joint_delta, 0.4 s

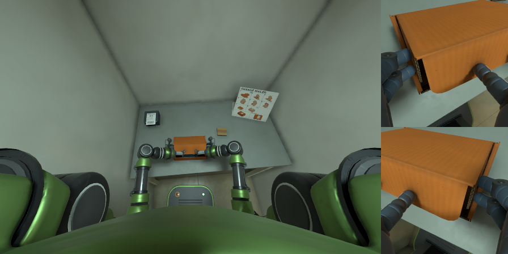R joints 4 -20 111 63 -92 50, 397 -78 942, 44 45 -78, 46 -86 -24, 78, tips 0 -47 146, 12 49 147, -12 46 147. L joints 4 -22 113 63 -88 52, 391 83 942, 46 -41 -79, -40 -89 23, 77, tips 0 47 145, 12 -49 147, -12 -46 147. Torso joints 755. Base. Head 0 60. Camera 97 0 1744, 50 0 -87, 0 -100 0

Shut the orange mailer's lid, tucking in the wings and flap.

R392442520399694511497t500500500i500493500m500500500 L377447514395703530486t500497501i500504500m500502500
